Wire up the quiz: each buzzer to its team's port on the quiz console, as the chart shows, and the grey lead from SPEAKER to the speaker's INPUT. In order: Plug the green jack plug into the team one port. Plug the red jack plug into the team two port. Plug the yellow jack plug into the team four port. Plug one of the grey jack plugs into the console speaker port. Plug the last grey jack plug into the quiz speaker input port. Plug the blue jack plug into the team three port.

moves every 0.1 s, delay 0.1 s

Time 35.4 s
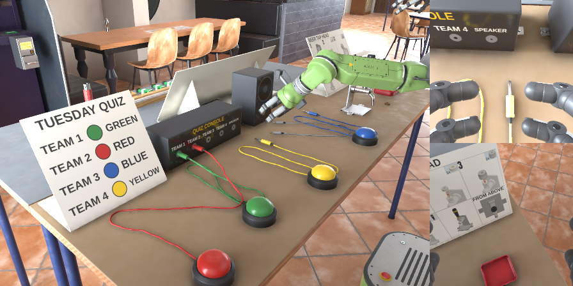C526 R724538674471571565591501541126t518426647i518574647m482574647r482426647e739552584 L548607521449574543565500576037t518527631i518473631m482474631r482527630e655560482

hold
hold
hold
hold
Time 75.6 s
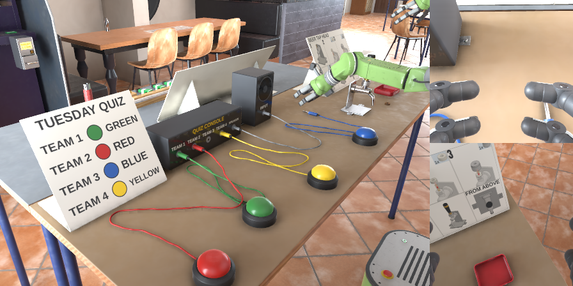C526 R726549676471571565591500541126t518426647i518574647m482574647r482426647e742564586 L592617587449570549569500572037t518527631i518473631m482473630r482527631e668568492

L531508516498499497500
L520505510499499498500
L510502504
hold
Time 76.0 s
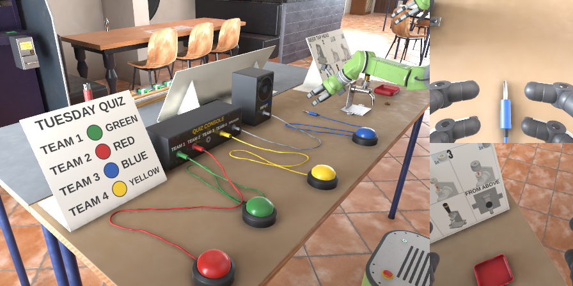C526 R726549676471571565591500541126t518426647i518574647m482574647r482426647e742564586 L606620594449573546567500574037t518527631i518473631m482473630r482527631e670568495

L501500499
L500499499
hold
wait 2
L499499499
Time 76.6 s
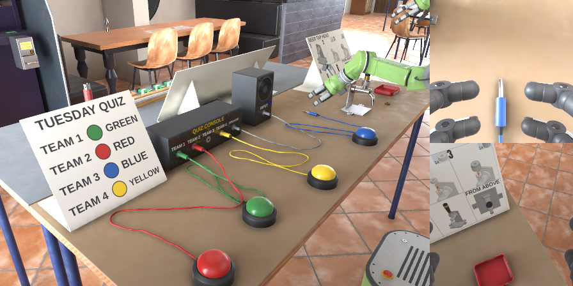C526 R726549676471571565591500541126t518426647i518574647m482574647r482426647e742564586 L606620594450573546567500574037t518527631i518473631m482473630r482527631e670568495

hold
hold
hold
L500505499t500495500i500505500m500505500r500495500
L500511499500499500500
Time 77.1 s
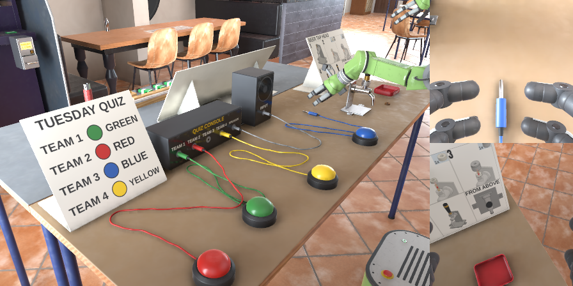C526 R726549676471571565591500541126t518426647i518574647m482574647r482426647e742564586 L606621594450573546567500574035t518526631i518474630m482474630r482526631e670568495

L501518499i500505500m500505500r500495500
L501521499500499500500t500498500i500505500m500505500r500495500
L500521499t500498500i500504500m500504500r500496500
L500518498t500498500i500503500
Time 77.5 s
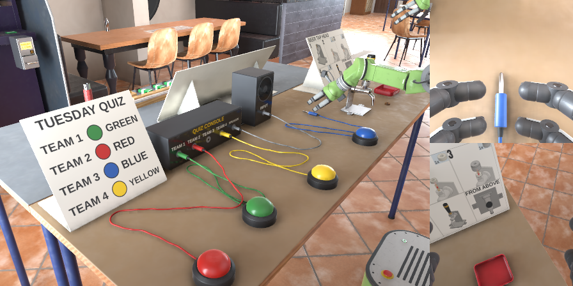C526 R726549676471571565591500541126t518426647i518574647m482574647r482426647e742564586 L606628594449574545566500575026t518522631i518480630m482480630r482520631e669569496

L500513499i500501500m500500501r500499500
L500510498t500498498i500505498m500505498r500495498
L500505499t500499500i500501500m500501500r500499500
Lt500498499i500503499m500503499r500497499
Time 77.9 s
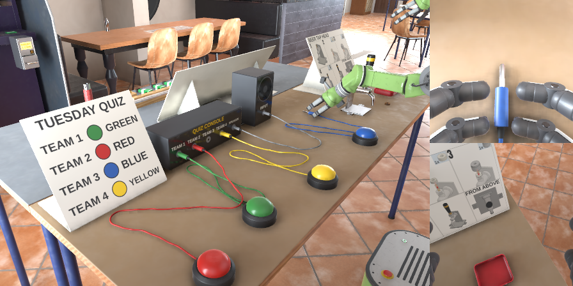C526 R726549676471571565591500541126t518426647i518574647m482574647r482426647e742564586 L606634594449573545566500575020t518519630i518483630m482483630r482516630e669571497

Lt500499501i500498501m500498501r500502501
hold
Lm500507502r500493502
Lr500492501
Lm500510497r500490497
Lm500512494r500488493
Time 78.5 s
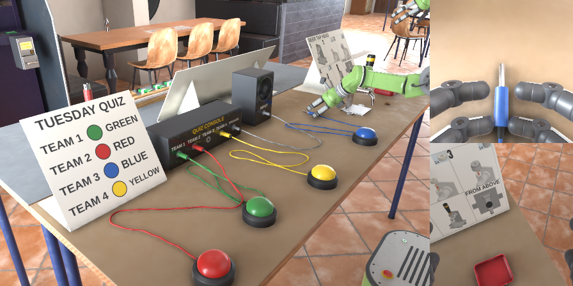C526 R726549676471571565591500541126t518426647i518574647m482574647r482426647e742564586 L606634594449573545566500575020t518518631i518482630m482487632r482513633e669571497

Lm500512493
hold
hold
hold
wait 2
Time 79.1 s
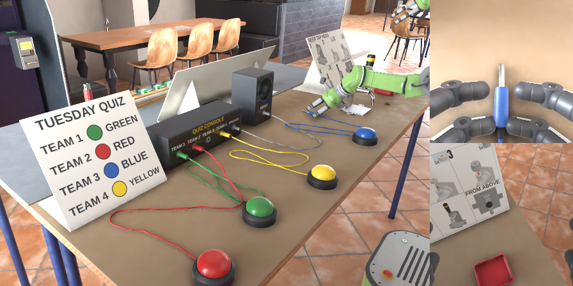C526 R726549676471571565591500541126t518426647i518574647m482574647r482426647e742564586 L606634594449573545566500575020t518518631i518482630m482488631r482512632e669571497

L499489497
L496480494
L484475482499500501500
L473478470498500502500
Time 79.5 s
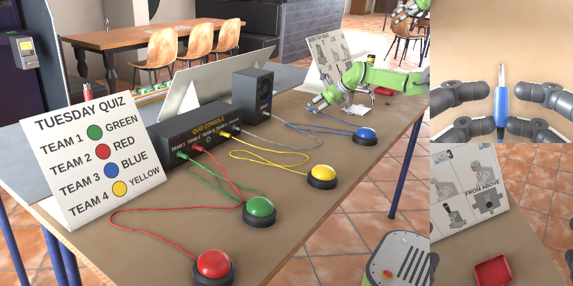C526 R726549676471571565591500541126t518426647i518574647m482574647r482426647e742564586 L605629593449573545566500575020t518518631i518482630m482488631r482512632e669570496

L465479463498500502500
L462480461498499502500
L461480459497499502500
L462481459497500502500
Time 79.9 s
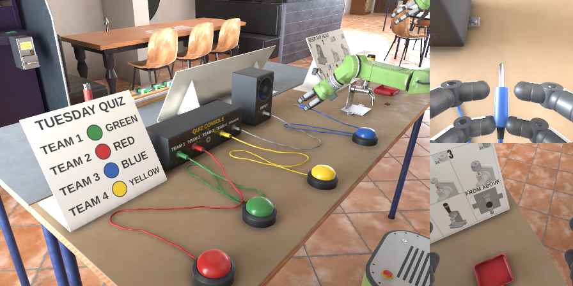C526 R726549675471571565591500541126t518426647i518574647m482574647r482426647e742564586 L590620578447573543566504575020t518518631i518482630m482488631r482512632e670568490

L461483459498500503500
L461486459498499503500
L460488458497499503500
L460490458497500502500
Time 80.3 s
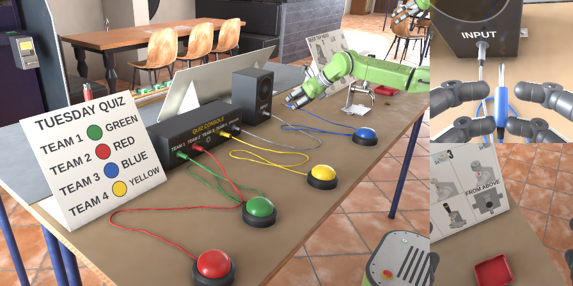C526 R726549675471571565591500541126t518426647i518574647m482574647r482426647e742564586 L571613559444573540566510575020t518518631i518482630m482488631r482512632e668566487

L460492458498500502500
L461494458498499502500
L461494458497499503500
L460493458497500503500
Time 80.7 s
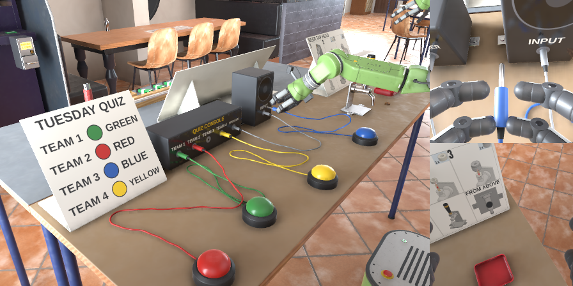C526 R726549675471571565591500541126t518426647i518574647m482574647r482426647e742564586 L557611544443572538566513574020t518518631i518482630m482488631r482512632e663566487

L460493457497500503500
L461493457
L461493458498499502500
L460493458497499503500
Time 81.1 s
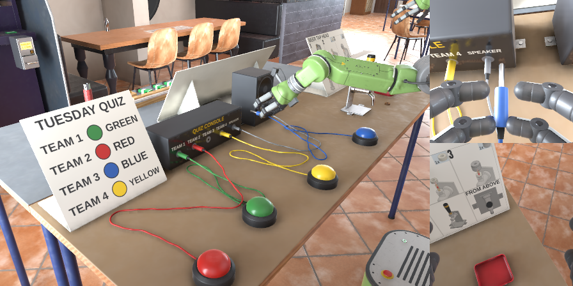C526 R726549675471571565591500541126t518426647i518574647m482574647r482426647e742564586 L540608527440572536566517574020t518518631i518482630m482488631r482512632e654565487

L461494458
L461493458498500502500
L461493458497500503500
L462497460497499503500
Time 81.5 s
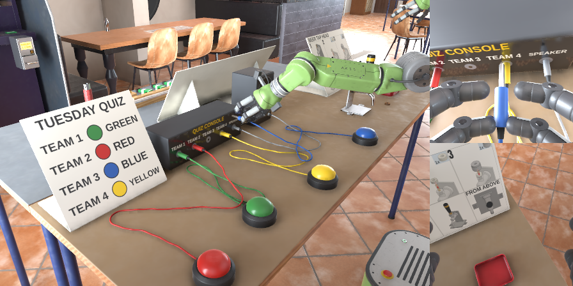C526 R726549675471571565591500541126t518426647i518574647m482574647r482426647e742564586 L523606510438571534565522573020t518518631i518482630m482488631r482512632e640562484

L472516469497499503500
L483535481
L490540495498500502500
L491532504
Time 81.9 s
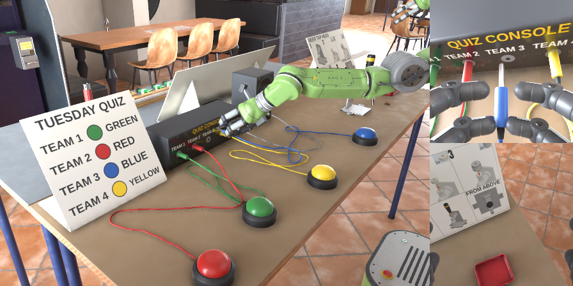C526 R725548675471571565591500541126t518426647i518574647m482574647r482426647e742564586 L511615499436570532564526572020t518518631i518482630m482488631r482512632e629561480

L493524509
L494516509
L497508506
hold
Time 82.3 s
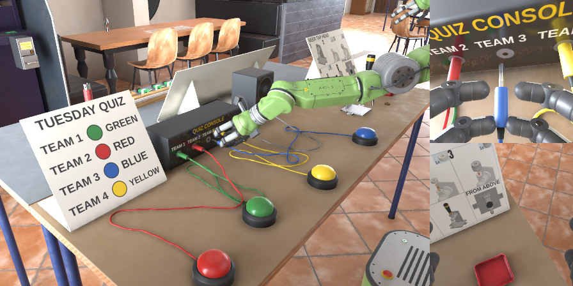C526 R725549675471571565591500541126t518426647i518574647m482574647r482426647e742564586 L508624502436570531564527572020t518518631i518482630m482488631r482512632e624562481

hold
hold
hold
hold
L502499501
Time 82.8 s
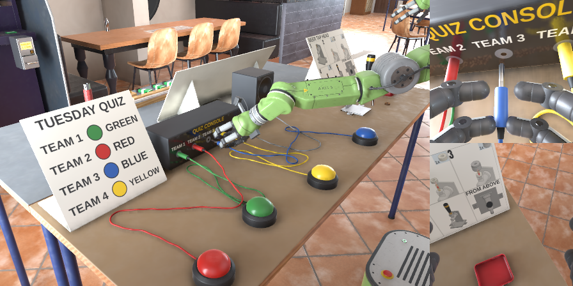C526 R726549675471571565591500541126t518426647i518574647m482574647r482426647e742564586 L508624502435570531564527572020t518518631i518482630m482488631r482512632e623562482

L502499501
hold
hold
L499500501
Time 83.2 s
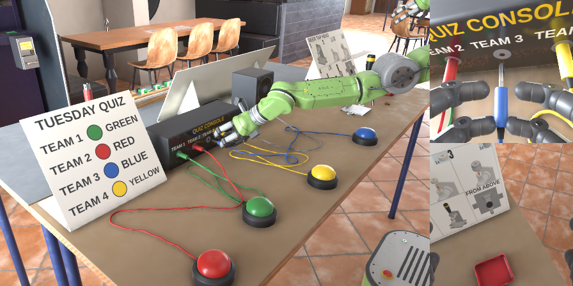C526 R726549675471571565591500541126t518426647i518574647m482574647r482426647e742564586 L508624503435570531564527572020t518518631i518482630m482488631r482512632e624562482

L497500503
L496500504
L496499503
L497500503
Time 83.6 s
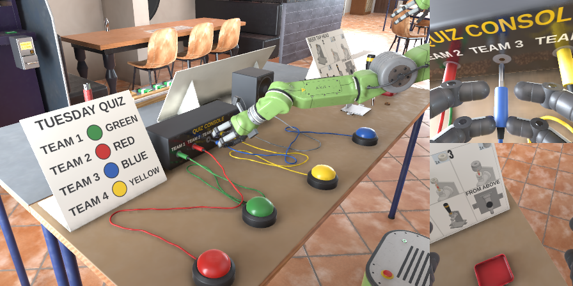C526 R726549675471571565591500541126t518426647i518574647m482574647r482426647e742564586 L507624504435570531564527572020t518518631i518482630m482488631r482512632e622561482

L496499503
L495499505
L493498507
L492498508
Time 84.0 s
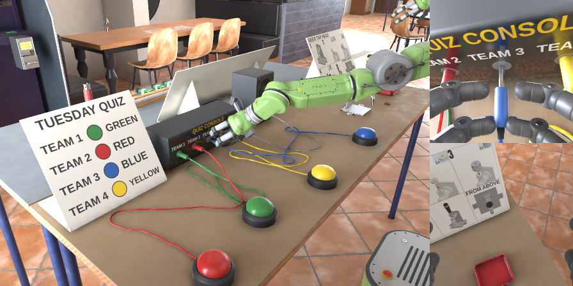C526 R726549675471571565591500541126t518426647i518574647m482574647r482426647e742564586 L504624506435570531564527572020t518518631i518482630m482488631r482512632e620560483

L492499507
L494498505
hold
hold
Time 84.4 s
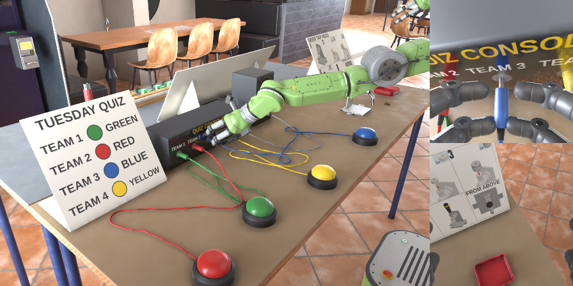C526 R726548675471570565591500541126t518426647i518574647m482574647r482426647e742564586 L502625508436570531564527572020t518518631i518482630m482488631r482512631e616558484

hold
Lm500506497r500494497
Lm500501500r500499500
L500498500t500501500i500499500m500499500r500501500
L502499499m500499500r500501500
L505499496i500501500
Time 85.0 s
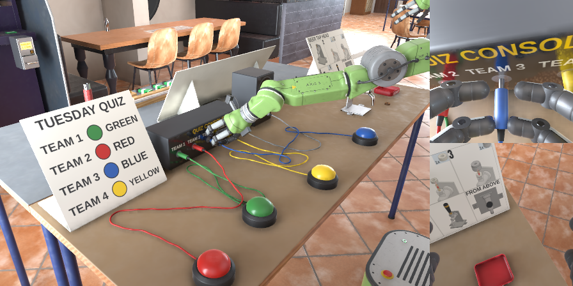C526 R726549675471571565591500541126t518426647i518574647m482574647r482426647e742564586 L502624508435570531564527572021t518518631i518482630m482487631r482514632e616558484

L508500493
L509500493t500499500
Li500501500m500498500r500501500
Lm500496500r500503500
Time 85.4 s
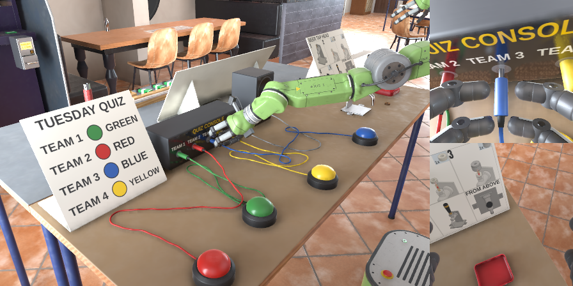C526 R726549675471571565591500541126t518426647i518574647m482574647r482426647e742564586 L504625506435570531564527572020t518518631i518483630m482486631r482514631e619560483

Lr500503499
hold
Lt500499499
Lm500507502r500493502
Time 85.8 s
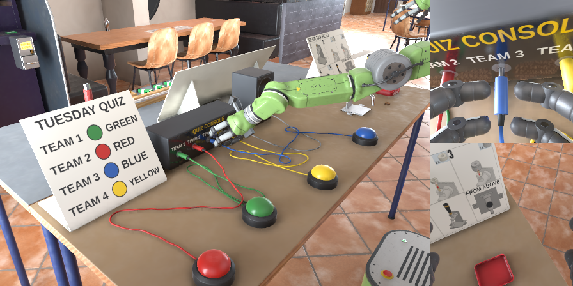C526 R725549675471571565591500541126t518426647i518574647m482574647r482426647e742564586 L504625506435570531564527572019t518518631i518483630m482483631r482517631e619560483

Lt500499500m500508500r500492501
Lm500511496r500490497
Lm500512494r500489494
Lm500511494r500489493
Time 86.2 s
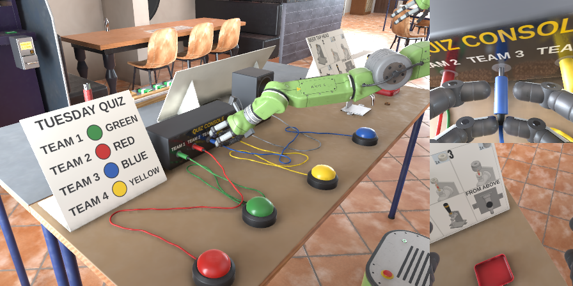C526 R726548675471571565591500541126t518426647i518574647m482574647r482426647e742564586 L504625506435570531564527572018t518517631i518483630m482491631r482509631e619560483

Lm500511493r500488492
Lm500512492
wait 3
L499499501
L496499503
L494498505
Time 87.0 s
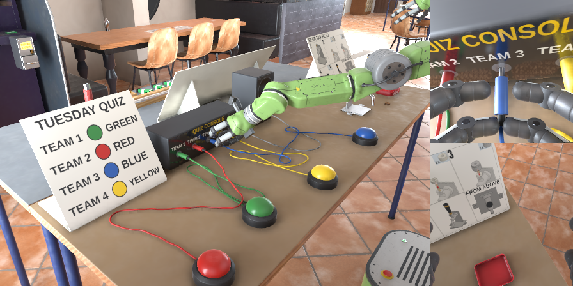C526 R726548675471570565591500541126t518426647i518574647m482574647r482426647e742564586 L504625506435570531564527572017t518517631i518483630m482491630r482509630e619560483

L493498507
L492497508
L491498509
L489496510500500501500
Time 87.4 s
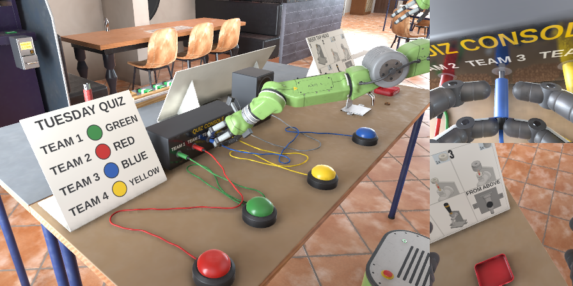C526 R726548675471570565591500541126t518426647i518574647m482574647r482426647e742564586 L502625507436570531564527572017t518517631i518483630m482491629r482510629e616558484

L491497508
L494497506
L495496505
L498497502
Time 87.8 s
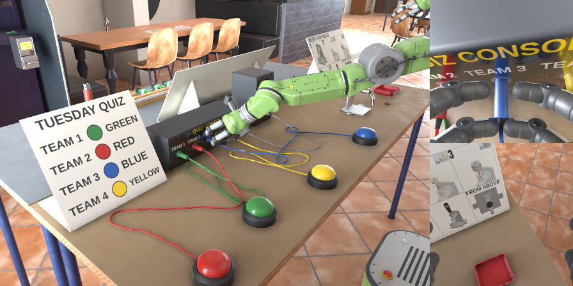C526 R726548675471570565591500541126t518426647i518574647m482574647r482426647e742564586 L501625508436571530564527572017t518517631i518483630m482491629r482510629e614556485

L502497498
L505497497
L507497496
L506498496
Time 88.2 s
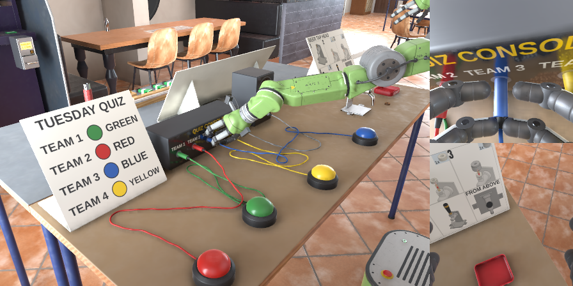C526 R725549676471571565591500540126t518426647i518574647m482574647r482426647e742564586 L502625508435570531564528572017t518517631i518483630m482490630r482509630e616558484

Lm500513492
hold
hold
L504499497m500495500r500506500
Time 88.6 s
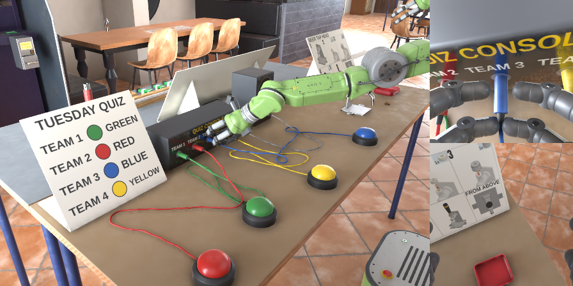C526 R726548675471570565591500540126t518426647i518574647m482574647r482426647e742564586 L502625508435570531564528572017t518517631i518483630m482491630r482509630e617558484

L505498497t500505500i500495500m500484500r500516500
L507491497t500511500i500489501m500475500r500524500
L509483498t500515501i500485502m500478502r500522502
L514473493t500515506i500483509m500482509r500518509
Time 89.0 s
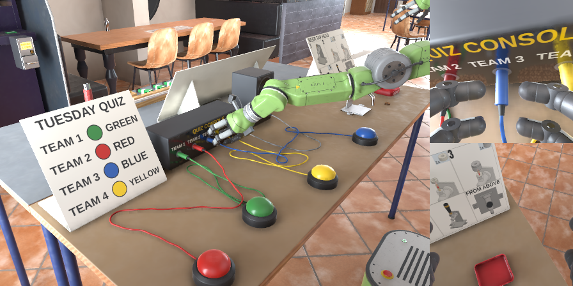C526 R725548675471571565591500541126t518426647i518574647m482574647r482426647e742564586 L505621506435570531564528572037t518527631i518474631m482471631r482529631e620559483

L520467486t500514511i500485511m500491510r500509510
L526465477m500493509r500507509
L531468471t500504505
L533476469
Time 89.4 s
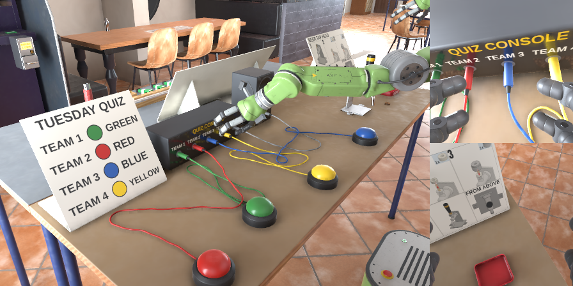C526 R726549675471571565591500541126t518426647i518574647m482574647r482426647e742564586 L515608498435570530563528572066t518541642i518459642m482459642r482541642e632560480

L531482470t500502502r500500501
L524488476t500500499
L516492483t500500499
L508496491
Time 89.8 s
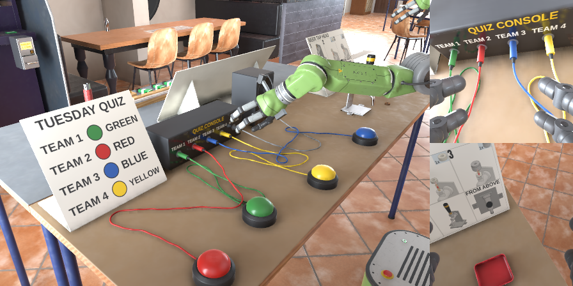C526 R726549675471571565591500541126t518426647i518574647m482574647r482426647e742564586 L525602488435570530564528572066t518541642i518459642m482459642r482541643e642561477

hold
hold
hold
hold
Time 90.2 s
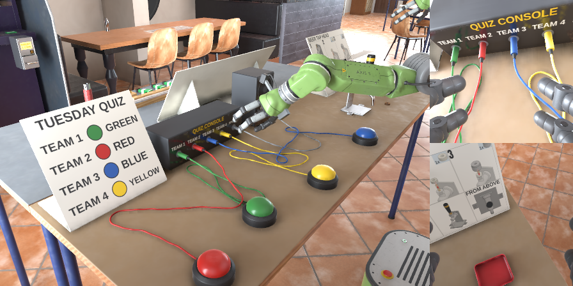C526 R725549675471571565591500541126t518426647i518574647m482574647r482426647e742564586 L525602487435570531564528572066t518541642i518459642m482459642r482541643e642561477

hold
hold
hold
hold
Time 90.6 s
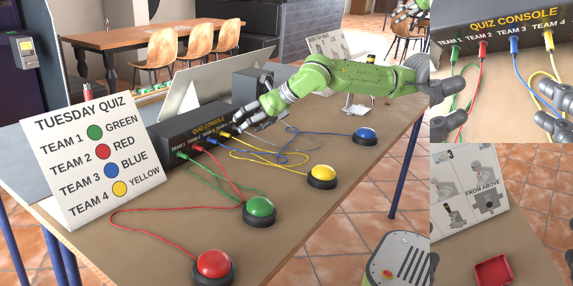C526 R726549675471571565591500541126t518426647i518574647m482574647r482426647e742564586 L525602487435570531564528572066t518541642i518459642m482459642r482541643e642561477

hold
hold
hold
hold
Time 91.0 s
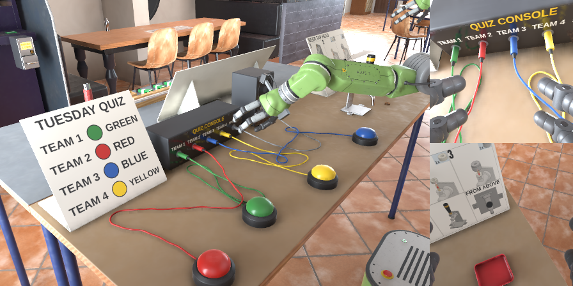C526 R726549675471571565591500541126t518426647i518574647m482574647r482426647e742564586 L525602487435570531564528572066t518541642i518459642m482459642r482541643e642561477

done
